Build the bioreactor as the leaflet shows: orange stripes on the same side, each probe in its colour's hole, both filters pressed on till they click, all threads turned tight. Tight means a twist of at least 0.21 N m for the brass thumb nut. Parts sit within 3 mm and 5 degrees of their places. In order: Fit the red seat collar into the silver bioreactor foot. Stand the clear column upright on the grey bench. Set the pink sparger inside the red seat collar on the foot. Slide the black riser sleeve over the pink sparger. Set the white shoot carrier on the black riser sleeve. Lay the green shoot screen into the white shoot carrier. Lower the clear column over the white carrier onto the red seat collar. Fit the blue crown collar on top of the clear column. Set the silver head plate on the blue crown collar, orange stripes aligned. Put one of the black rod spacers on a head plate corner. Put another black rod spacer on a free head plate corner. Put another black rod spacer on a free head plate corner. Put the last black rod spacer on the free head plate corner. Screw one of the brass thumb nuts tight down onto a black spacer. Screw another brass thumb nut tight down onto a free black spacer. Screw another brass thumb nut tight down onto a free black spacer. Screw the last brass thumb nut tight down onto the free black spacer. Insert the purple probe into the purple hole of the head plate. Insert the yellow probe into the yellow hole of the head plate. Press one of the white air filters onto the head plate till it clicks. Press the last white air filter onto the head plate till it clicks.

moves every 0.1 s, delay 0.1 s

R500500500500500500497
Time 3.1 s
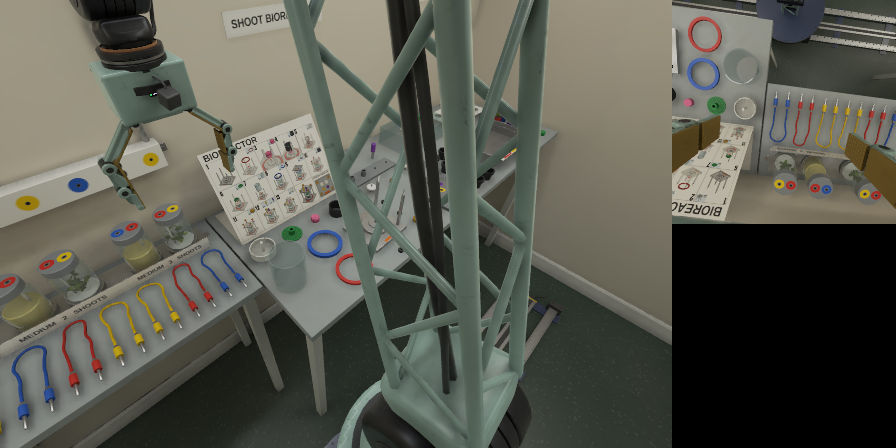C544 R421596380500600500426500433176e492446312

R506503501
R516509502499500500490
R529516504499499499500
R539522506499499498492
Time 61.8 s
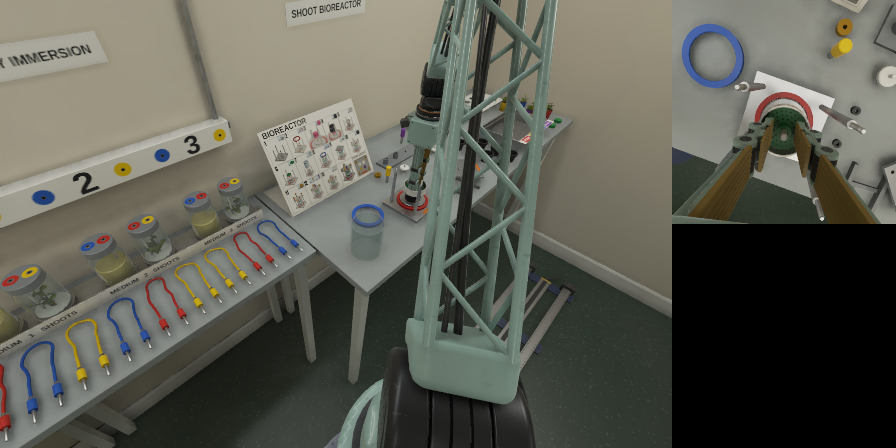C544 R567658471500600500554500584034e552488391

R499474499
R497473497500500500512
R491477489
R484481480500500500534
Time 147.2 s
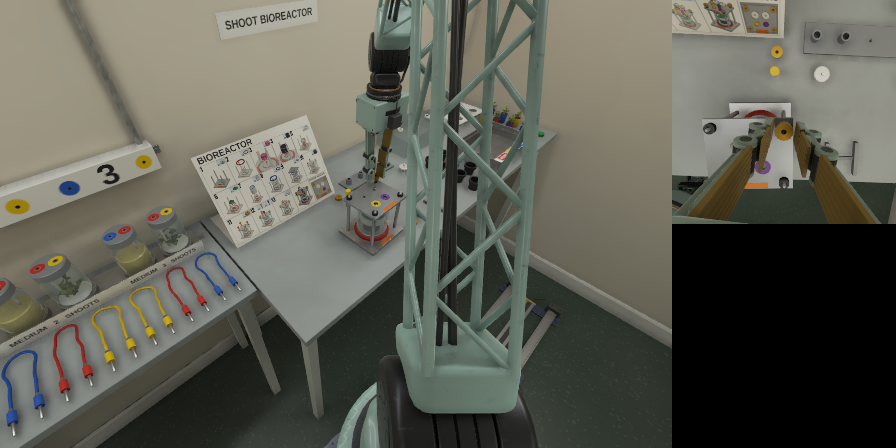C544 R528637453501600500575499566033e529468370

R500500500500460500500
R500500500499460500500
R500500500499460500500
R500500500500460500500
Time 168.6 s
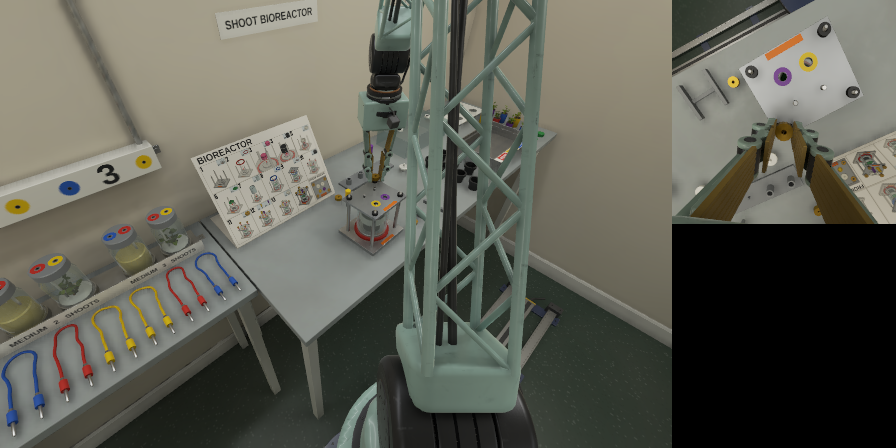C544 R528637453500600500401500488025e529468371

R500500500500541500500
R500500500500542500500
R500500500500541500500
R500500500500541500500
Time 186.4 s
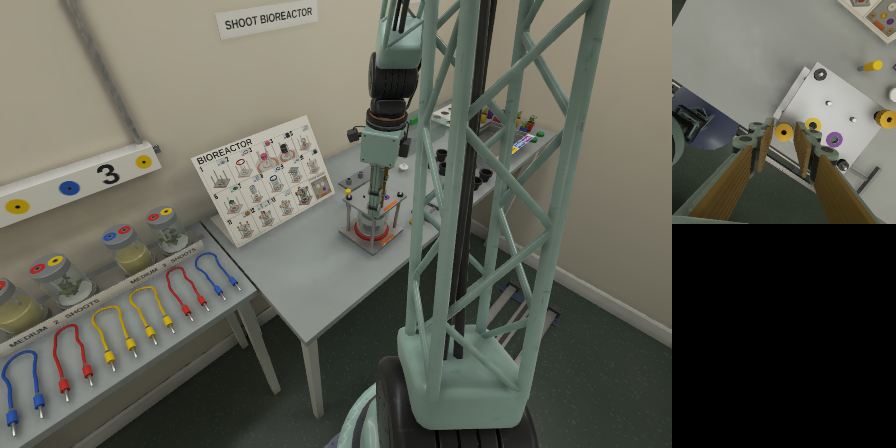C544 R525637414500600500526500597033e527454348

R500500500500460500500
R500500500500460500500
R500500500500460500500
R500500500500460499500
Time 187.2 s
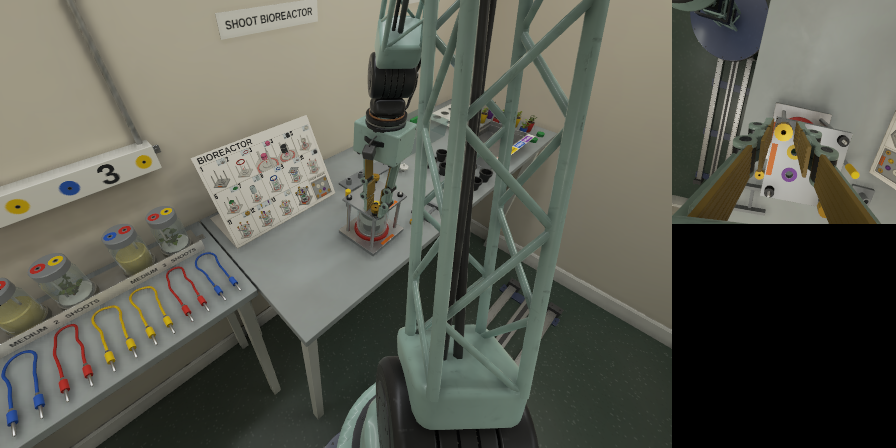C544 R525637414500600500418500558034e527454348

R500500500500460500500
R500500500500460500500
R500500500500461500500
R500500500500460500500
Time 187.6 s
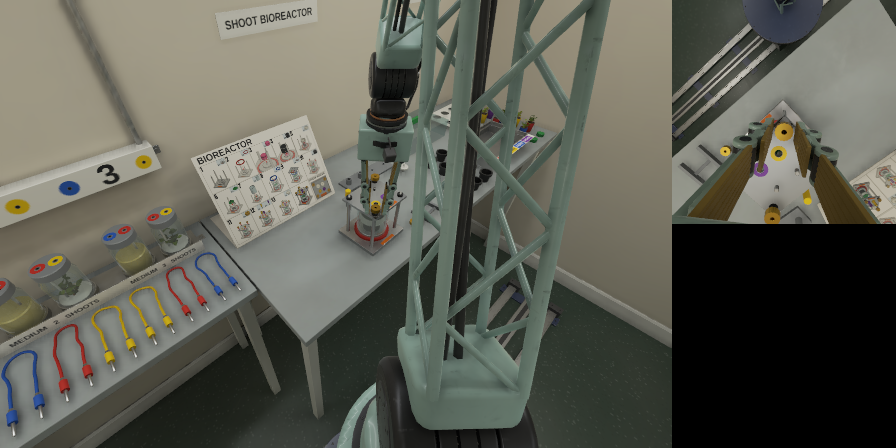C544 R525637414500600500400500501034e527454348

R500500500500460500500
R500500500500460499500
R500500500500460499500
R500500500500460500500
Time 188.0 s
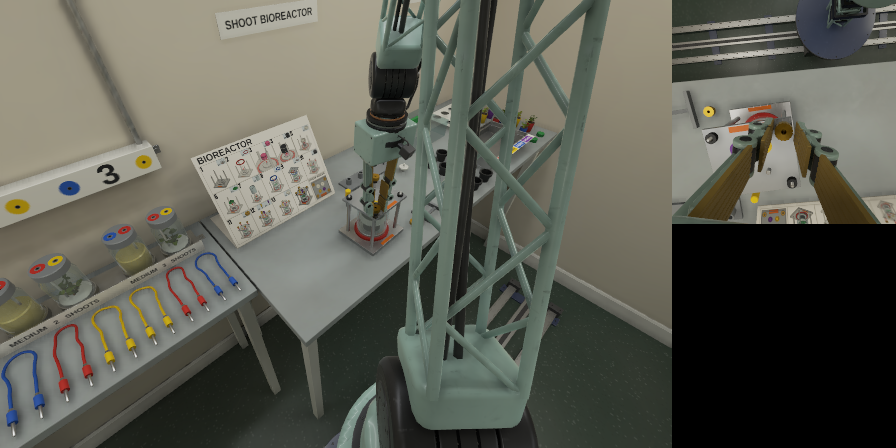C544 R525637414500600500417500444034e527454348

R500500500500460500500
R500500500500460500500
R500500500500460500500
R500500500500461500500
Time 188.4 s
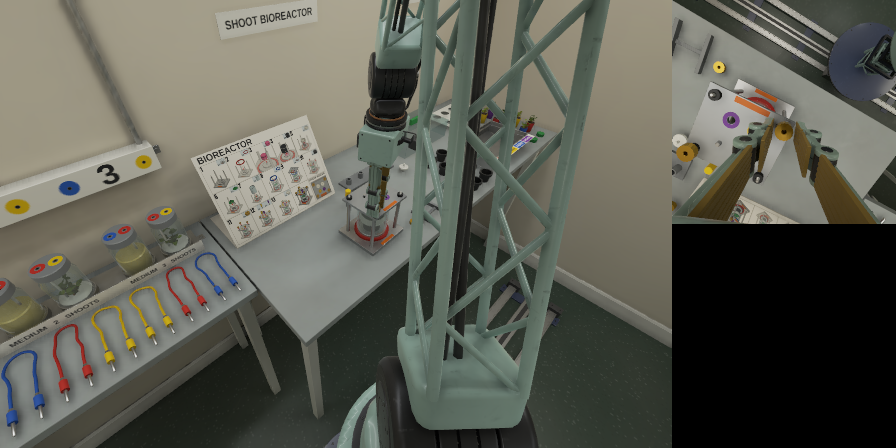C544 R525637414500600500464500407034e527454348

R500500500500461500500
R500500500500460500500
R500500500500460500500
R500500500500460500500
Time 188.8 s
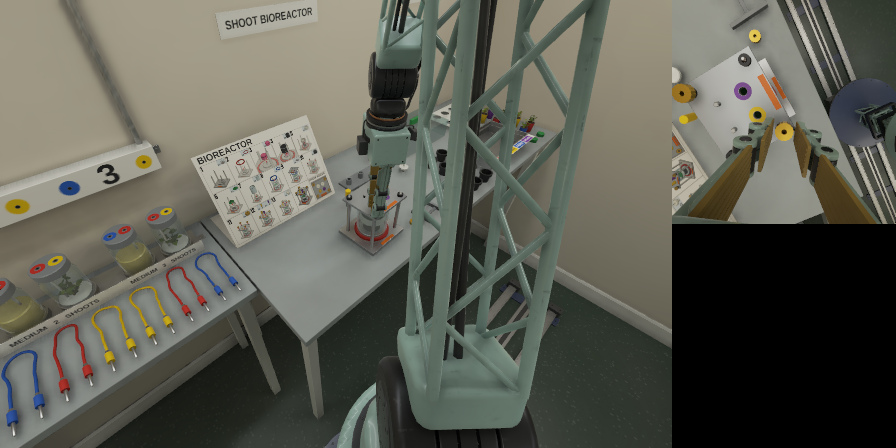C544 R525637414500600500522500403033e527454348

R500500500500460500500
R500500500500460500500
R500500500500466500500
R500500500500482500500
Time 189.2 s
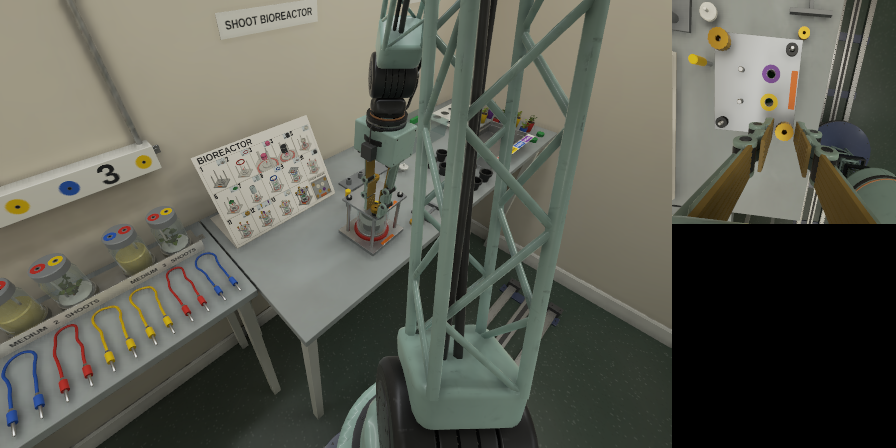C544 R525637414500600500574500433033e527455348

R500500500500495500500
hold
R500500500500501500489
hold
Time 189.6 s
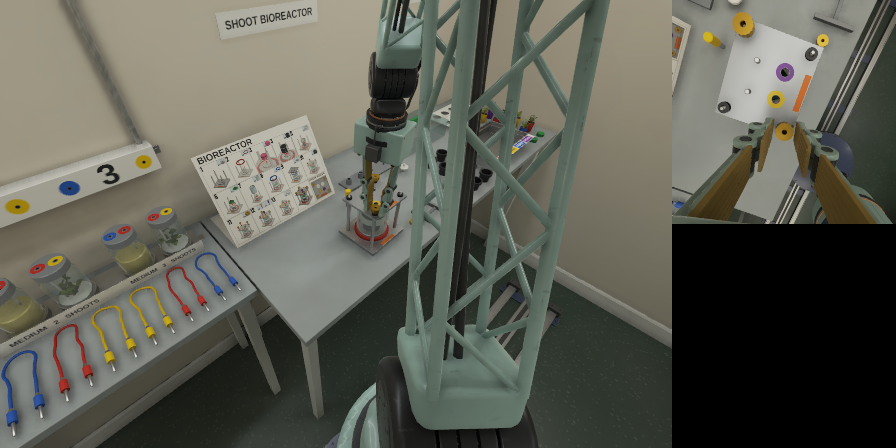C544 R525637414500600500584500446034e527455348

R500500500500500500500
hold
hold
hold
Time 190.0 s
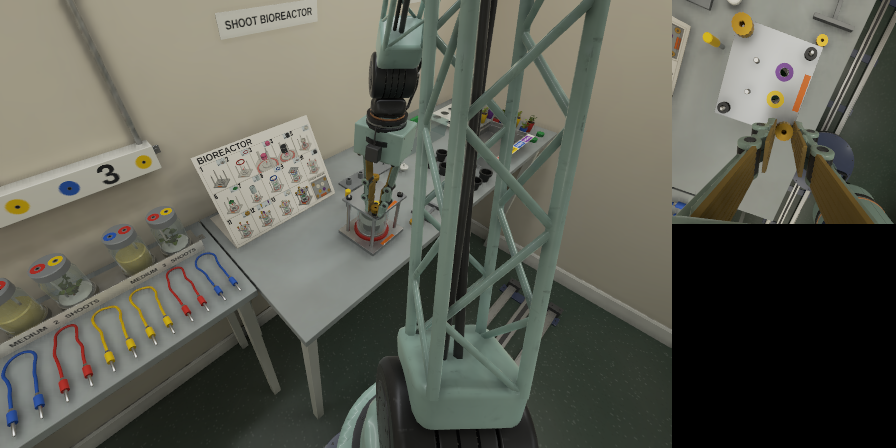C544 R525637414500600500584500446025e527454348

R500500500500506500500
R500500500500522500500
R500500500500535500500
R500500500500540500500
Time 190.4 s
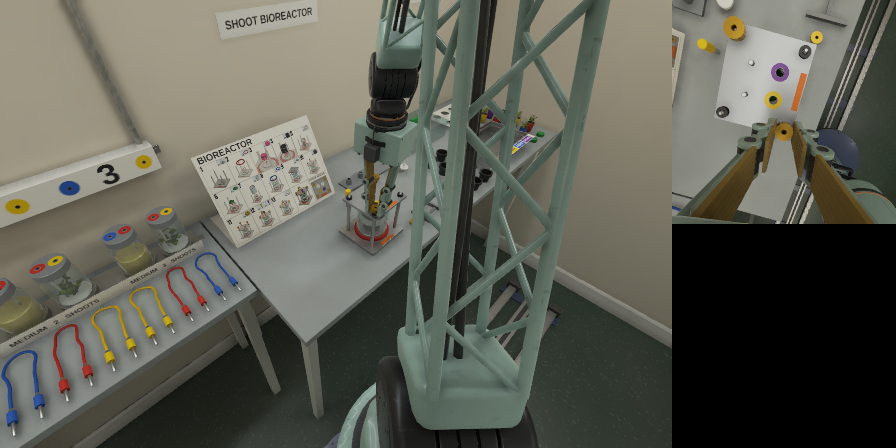C544 R525637414500600500575500434025e527454348

R500500500500540500500
R500500500500540500500
R500500500500540500500
R500500500500540500500
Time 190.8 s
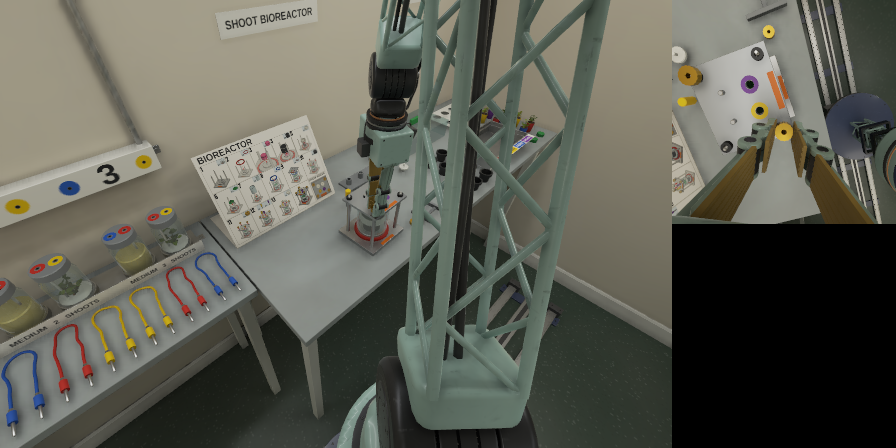C544 R525637414500600500525500403025e527454348

R500500500500540500500
R500500500500540500500
R500500500500540500500
R500500500500540500500
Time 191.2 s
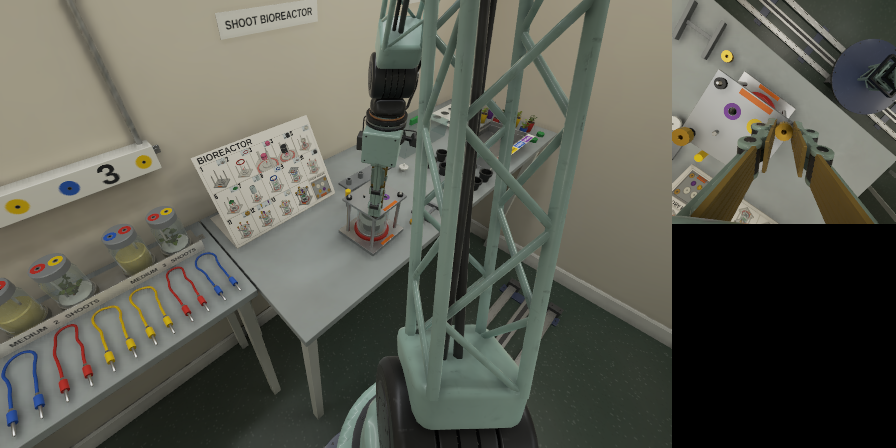C544 R525637414500600500465500406025e527454348

R500500500500540500500
R500500500500540500500
R500500500500540500500
R500500500500540500500
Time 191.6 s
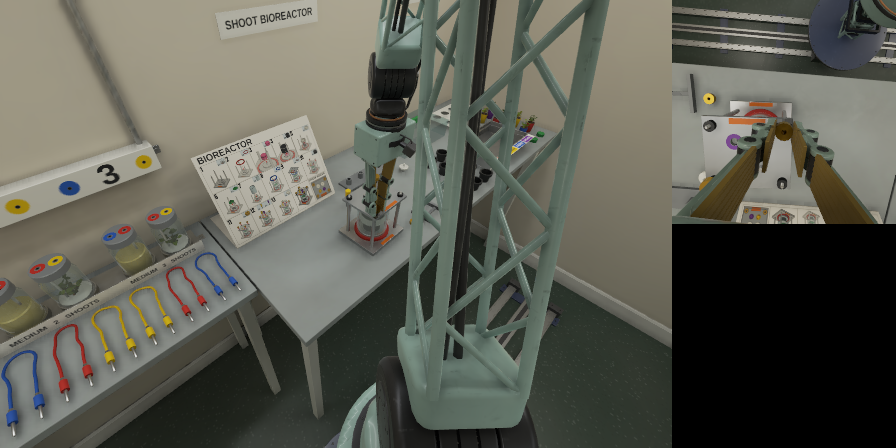C544 R525637414500600500418500442025e527455348

R500500500500540500500
R500500500500540500500
R500500500500541500500
R500500500500540500500
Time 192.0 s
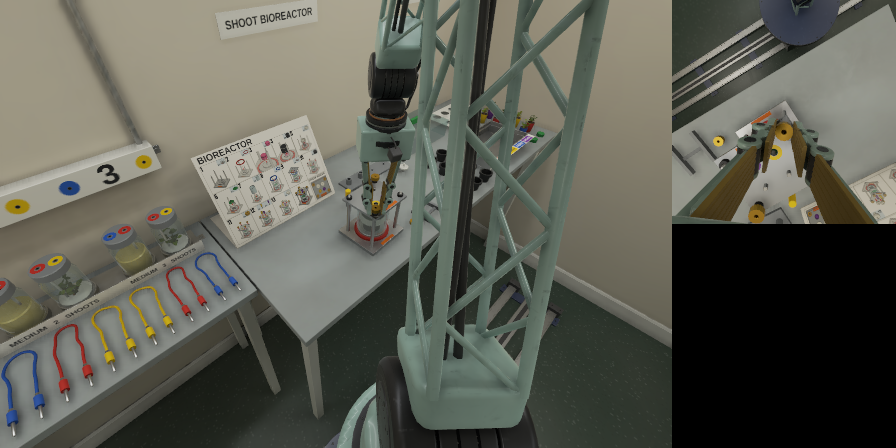C544 R525637414500600500400500499025e527455348

R500500500500540500500
R500500500500540500500
R500500500500540500500
R500500500500540500500
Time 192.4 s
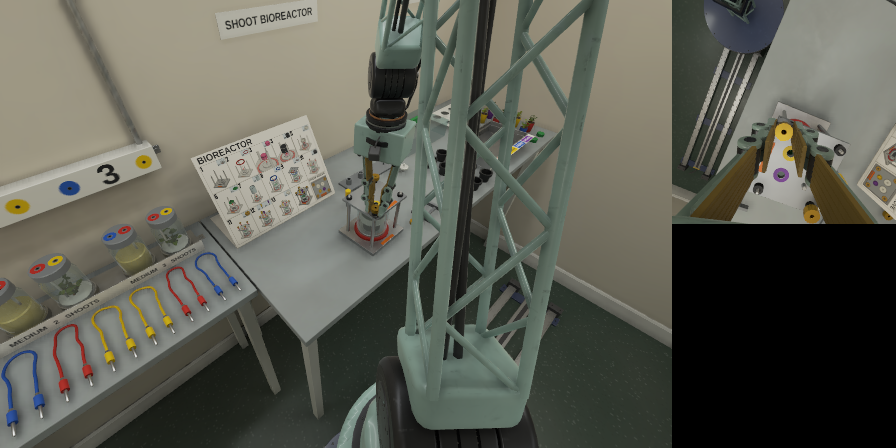C544 R525637414500600500417500556025e527455348

R500500500500540500500
R500500500500540500500
R500500500500540500500
R499500500500540500500
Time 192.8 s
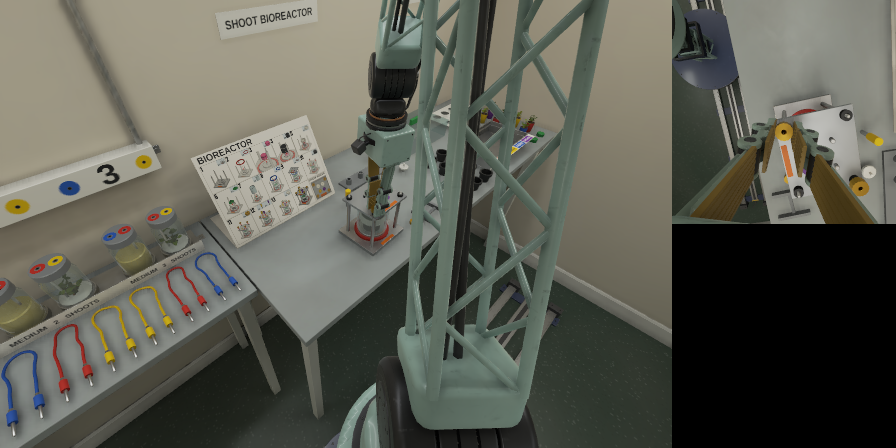C544 R525637414500600500464500593025e527455348

R499500500500540500500
R500500500500540500500
R500500500500540500500
R500500500500540500500
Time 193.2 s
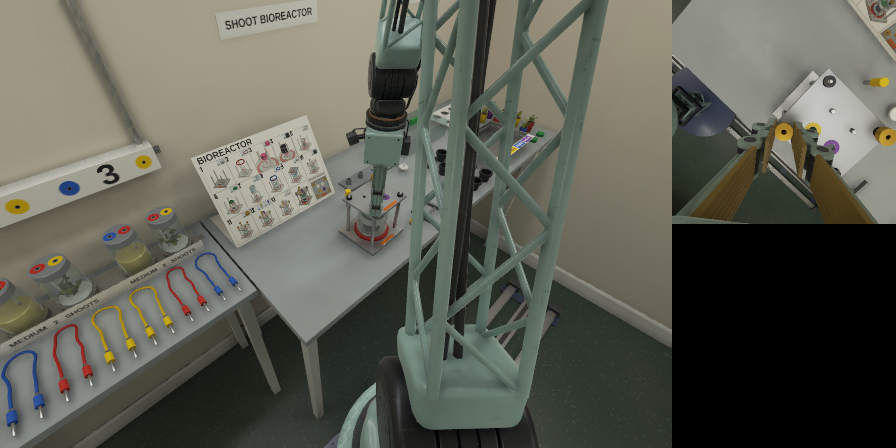C544 R525637414500600500523500597025e527455348

R499500500500540500500
R499500500500540500500
R500500500500540500500
R500500500500540500500
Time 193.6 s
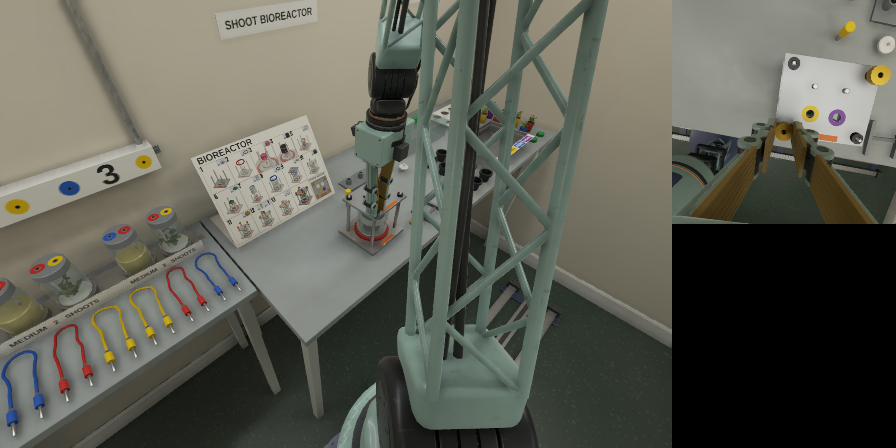C544 R525637414500600500575500567025e527455348

R500500500500538500500
R500500500500525500500
R500500500500510500500
hold
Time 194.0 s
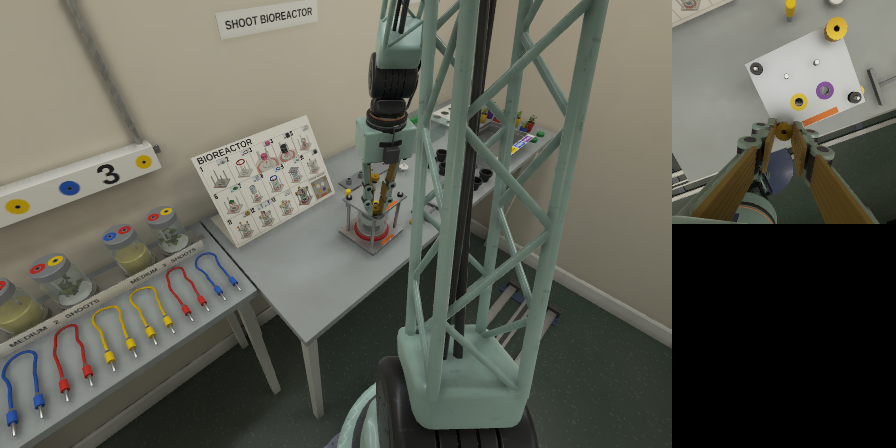C544 R525637414500600500598500521025e527455348

hold
R500500500500499500508
hold
hold
